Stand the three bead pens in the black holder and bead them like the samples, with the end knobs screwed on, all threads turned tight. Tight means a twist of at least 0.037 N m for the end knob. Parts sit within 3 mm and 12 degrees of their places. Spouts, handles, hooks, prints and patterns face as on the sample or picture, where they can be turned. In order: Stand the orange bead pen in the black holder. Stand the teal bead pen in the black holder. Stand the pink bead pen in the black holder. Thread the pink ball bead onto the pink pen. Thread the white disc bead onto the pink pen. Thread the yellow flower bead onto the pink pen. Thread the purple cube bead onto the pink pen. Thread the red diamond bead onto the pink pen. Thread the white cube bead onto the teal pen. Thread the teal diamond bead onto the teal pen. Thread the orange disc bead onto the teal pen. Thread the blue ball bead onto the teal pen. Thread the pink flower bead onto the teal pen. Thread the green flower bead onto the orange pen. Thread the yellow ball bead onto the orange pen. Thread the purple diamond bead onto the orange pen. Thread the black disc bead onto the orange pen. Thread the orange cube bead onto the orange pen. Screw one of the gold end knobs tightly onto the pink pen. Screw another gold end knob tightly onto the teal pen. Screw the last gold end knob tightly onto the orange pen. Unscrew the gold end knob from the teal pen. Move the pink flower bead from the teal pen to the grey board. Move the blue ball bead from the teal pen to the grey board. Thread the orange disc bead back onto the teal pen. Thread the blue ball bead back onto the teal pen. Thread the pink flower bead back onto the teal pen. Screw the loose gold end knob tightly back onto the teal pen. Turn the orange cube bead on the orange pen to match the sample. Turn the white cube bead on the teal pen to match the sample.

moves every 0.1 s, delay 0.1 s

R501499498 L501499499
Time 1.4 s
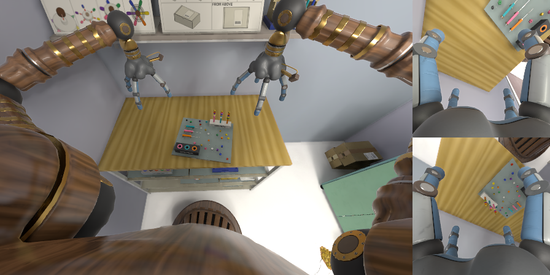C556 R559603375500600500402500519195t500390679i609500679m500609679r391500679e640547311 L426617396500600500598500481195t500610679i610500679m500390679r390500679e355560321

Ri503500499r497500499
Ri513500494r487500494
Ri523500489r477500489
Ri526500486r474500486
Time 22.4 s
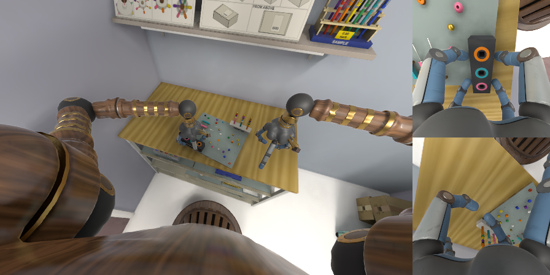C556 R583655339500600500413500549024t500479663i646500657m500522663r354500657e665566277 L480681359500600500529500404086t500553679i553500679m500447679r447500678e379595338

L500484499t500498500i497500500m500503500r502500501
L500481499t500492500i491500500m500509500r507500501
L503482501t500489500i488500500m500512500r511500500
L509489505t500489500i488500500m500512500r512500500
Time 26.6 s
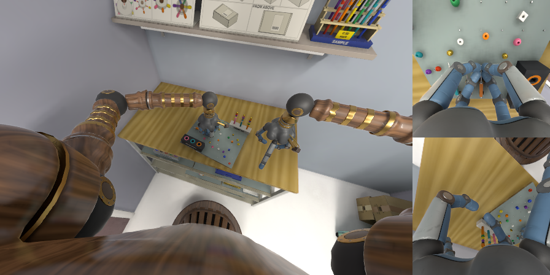C556 R583655339500600500413500549024t500479663i646500657m500522663r354500657e665566277 L505685377501600500528500404006t500513678i512499678m500487677r488500678e404597352

Lm500505498
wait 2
L499498499t500495497i491502495m500507496r507500496
L499496499t500493496i488502494m500509495r509500494
L499492499r510499494
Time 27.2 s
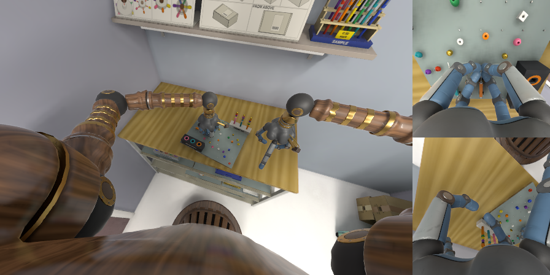C556 R583655339500600500413500549024t500479663i646500657m500522663r354500657e665566277 L505684377501600500528500404006t500512678i512499678m500487678r488500678e404597352

L499488499
L499479498r509499495e498490503
L498470498498500498500i489503493m500509495e493486502
L495457496496500493500r509500495e481487496
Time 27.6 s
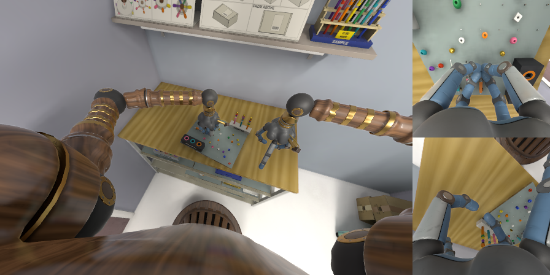C556 R583655339500600500413500549024t500479663i646500657m500522663r354500657e665566277 L505677377501600500528500404001t500511677i510501678m499489676r490499677e402593353

L492448493493500488500i490499494e470491489
L490449491491500484500t500501502i500499502m501498503r499501502e466499483
L491462492492500485500t500498501i497499501m501500502r502500501e471506482
L495483496495500492500t500496501m500502502r503500501
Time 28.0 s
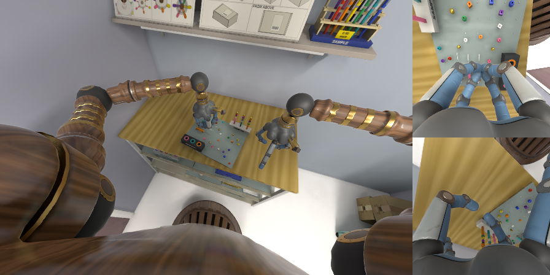C556 R583655339500600500413500549024t500479663i646500657m500522663r354500657e665566277 L502656374520597490526485405005t500512679i512500679m500488678r488500679e388591346

Lt500494500i494500499m500505500r506500500
L501500499t500494499m500506499r506500499
Lt500495497i492501496m500506497r506500497
Lt500492496i490501495m500509496r509501495
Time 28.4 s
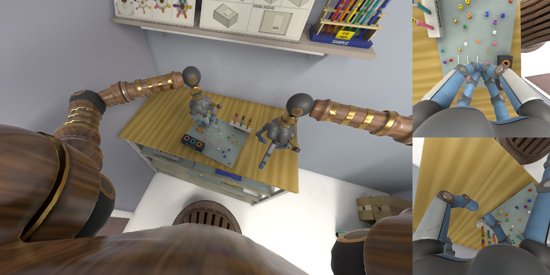C556 R583655339500600500413500549024t500479663i646500657m500522663r354500657e665566277 L502654373524596487525481405003t500511681i512499682m500488681r489499681e387592345

hold
Li490500495m500509496r510500496
L501507500502500503500t500495497i492500496m500506496r507500496
L503517502505501507500t500502498i501500497m501499497r499500497
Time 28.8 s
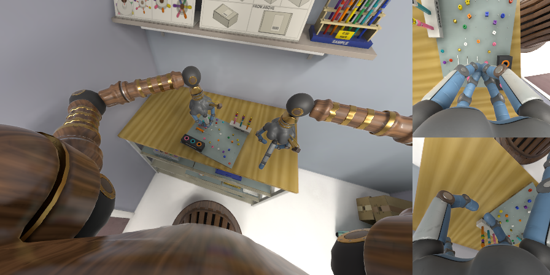C556 R583655339500600500413500549024t500479663i646500657m500522663r354500657e665566277 L502654373524596488526482405002t500510681i511499681m500488681r489499681e388592346

L506528504507502512500t500510499i508500498m501493498r492500498
L507537506509502515500t500512500i509500498m501492499r491500499e536494520
L506536505508502513500t500507499m500493500e533498516
L503528502505502508500r496500500e523503509
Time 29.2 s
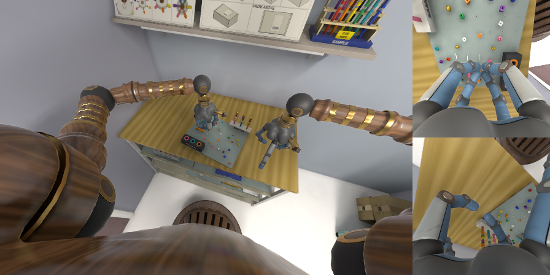C556 R583655339500600500413500549024t500479663i646500657m500522663r354500657e665566277 L504668376505600497525496403018t500520680i517499679m501482679r482500679e401590353

L501516500503501504500
Lm499500500
hold
hold
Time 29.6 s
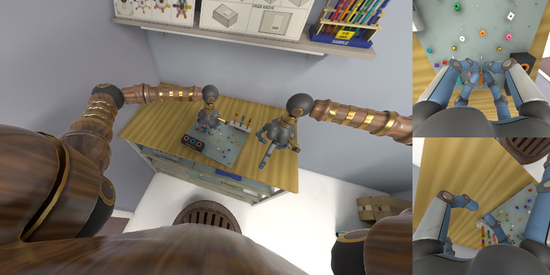C556 R583655339500600500413500549024t500479663i646500657m500522663r354500657e665566277 L504674376499600501524501403020t500520679i520499679m500480679r480500679e403591354

L499509499499501499500
L499519499
L499521499499501499500
L499517499
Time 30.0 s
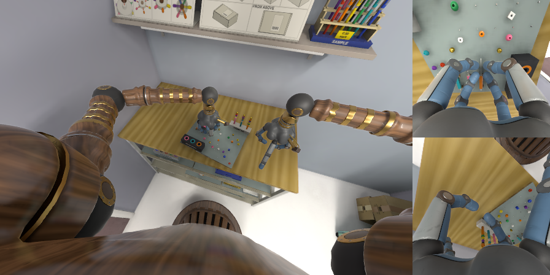C556 R583655339500600500413500549024t500479663i646500657m500522663r354500657e665566277 L504680376500600499523499403020t500520679i520499679m500480679r480500679e404595353

L499512499
L499507499e502500501
Le502499501
hold
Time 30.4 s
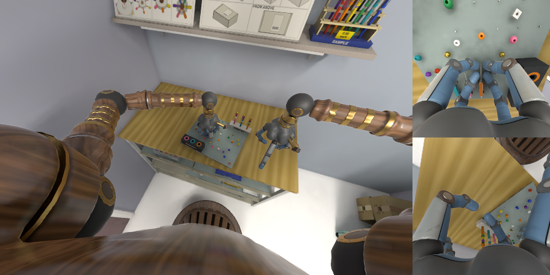C556 R583655339500600500413500549024t500479663i646500657m500522663r354500657e665566277 L504685376500600499522499403020t500520679i520499679m500480679r480500679e404596352

hold
Lt500498500i497501500m500503500r503500500
Lt500496500i495501500m500505500r505500500
Lt500496500i495500500
Lt500496500i494500500m500505500r505500500
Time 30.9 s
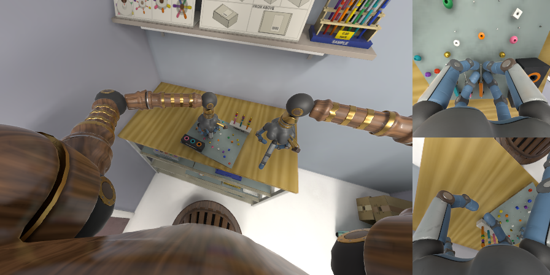C556 R583655339500600500413500549024t500479663i646500657m500522663r354500657e665566277 L504685376501600499522499403015t500517679i517500679m500483679r483500679e404597352

Lt500496500i495500500m500505500r505500500
Lt500499499i497500498m500503498r503500498
Lt500497498i493500496m500507496r507500496
Lt500497497i493500495m500507495r507500495
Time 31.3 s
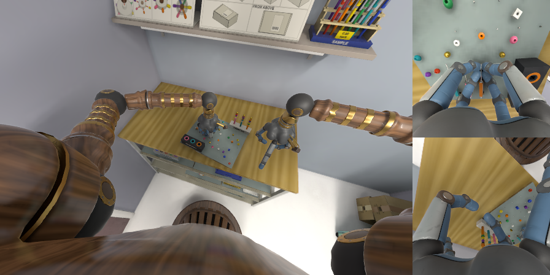C556 R583655339500600500413500549024t500479663i646500657m500522663r354500657e665566277 L504685376501600499522499403008t500515679i514500679m500486679r486500679e404597352

Li495500497m500505497r505499497
hold
hold
L499498499t500497499i494501497m499506497r506499497
L499496499t500496498i493501496m499507496r507499496
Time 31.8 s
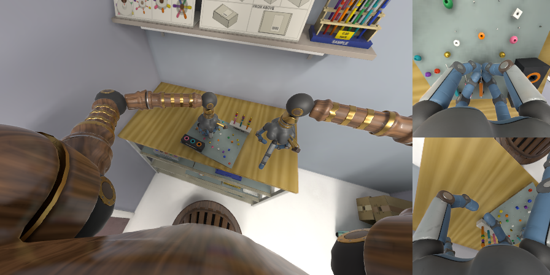C556 R583655339500600500413500549024t500479663i646500657m500522663r354500657e665566277 L504685376501600499522499403006t500514677i512500678m500487678r487501678e404597352

L499493500
L499491499r507498496
L499490499t500496498i493501496
L499490499
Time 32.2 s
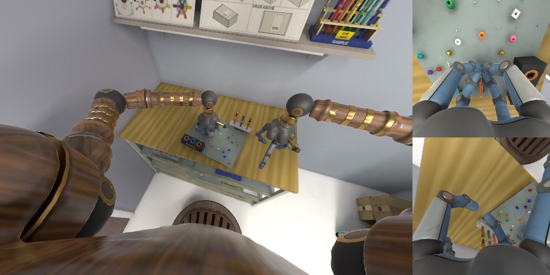C556 R583655339500600500413500549024t500479663i646500657m500522663r354500657e665566277 L504682376501600499522499403006t500513677i512500678m500488678r488501677e403595352

L499493499
hold
hold
hold
L499487499500500499500
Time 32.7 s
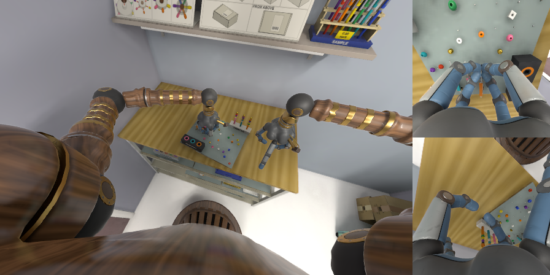C556 R583655339500600500413500549024t500479663i646500657m500522663r354500657e665566277 L504680376501600499522499403006t500513677i512500678m500488678r488500677e403595353

L498472498499500497500e492488501
L495458495496499493500e481487496
L493449493494499489500e473491490
L491451491491499484500e466500482
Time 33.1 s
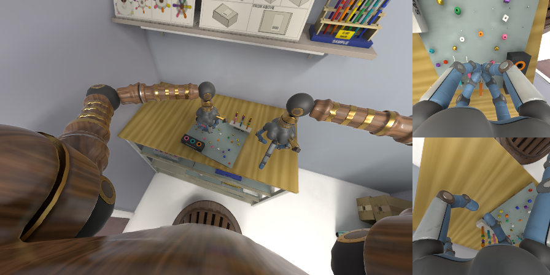C556 R583655339500600500413500549024t500479663i646500657m500522663r354500657e665566277 L503665375508600496523494403006t500513677i512500678m500488678r488500677e394589350

L489459489489499481500e463512475
L488473488488499479500e465525469
L488486488487499478500
L488496488487499478500
